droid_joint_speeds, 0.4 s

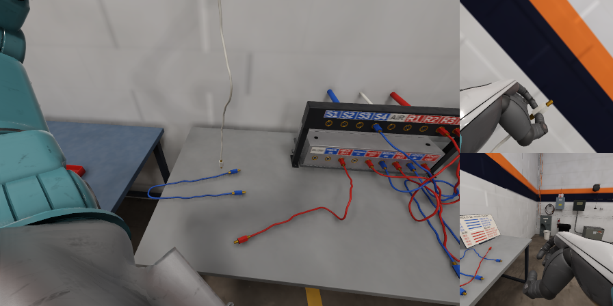R joints -36 42 38 134 20 -48 86, 395 -476 1065, 68 22 -70, 52 -81 25, 17, tips 17 24 106, 17 69 108, 6 43 74. L joints -11 106 62 106 57 -58 140, 493 423 1587, 91 -41 5, -41 -91 0, 4, tips 18 -33 107, 18 -59 107, 6 -45 62. Torso joints 386. Base. Head 42 42. Camera 105 56 1449, 55 50 -67, 67 -74 0

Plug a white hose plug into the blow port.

[0.00, 0.00, 0.00, 0.00, 0.00, 0.00, 0.00, 0.82, 0.000, 0.000, 0.000, 0.000, 0.000, 0.000, 0.000, 0.000, 0.000, 0.01, 0.04, 0.01, -0.08, 0.06, 0.02, -0.05, 1.00, 0.003, -0.023, -0.018, 0.005, 0.017, -0.020, 0.000, 0.000, 0.000, 0.000, 0.000, 0.000, 0.000, 0.00, 0.00]
